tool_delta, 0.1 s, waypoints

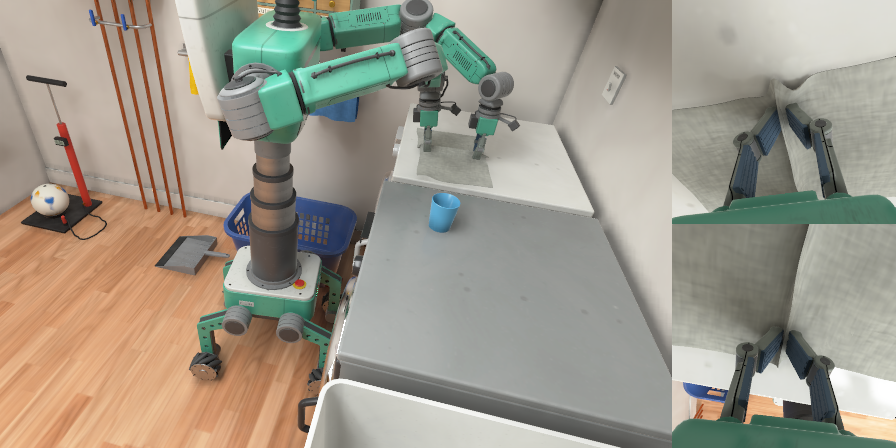R 335 592 1216, 15 99 -3, -16 0 -99, 4. L 487 593 1190, 2 100 -1, -17 0 -99, 5. Base. Camera 1455, 5 60 80, 100 -7 0

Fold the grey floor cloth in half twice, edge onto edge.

R500500497500500500501 L500500497500500500502 B500500500
